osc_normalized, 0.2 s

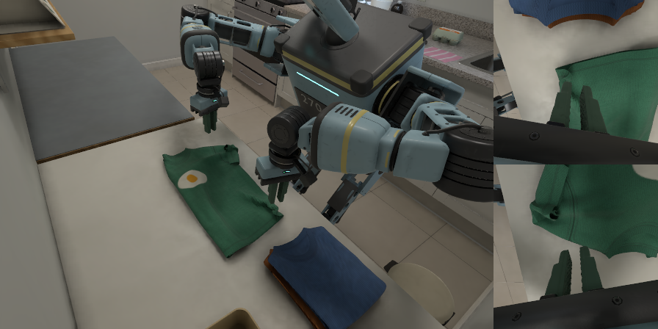R 430 -172 94, -1 1 -100, 97 23 -1, 13. L 439 178 93, 0 0 -100, 96 -28 0, 13. Base. Camera 816 536 626, -47 -60 -65, -82 57 6

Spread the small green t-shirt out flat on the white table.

[0.059, -0.022, -0.012, 0.001, 0.003, -0.118, 0.76, 0.041, 0.006, -0.011, 0.000, 0.001, 0.131, 0.76, 0.000, 0.000, 0.000]
